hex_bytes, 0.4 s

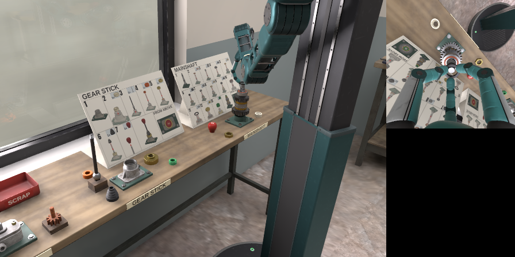R 247 524 1507, 0 100 -1, -49 -1 -87, 23, tips 0 -15 151, 19 11 152, -19 11 152. Base. Camera 739, 1 46 89, 100 -2 0

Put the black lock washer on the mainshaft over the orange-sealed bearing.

8117FD9128158097FFF26800800800800800800800800800800800800
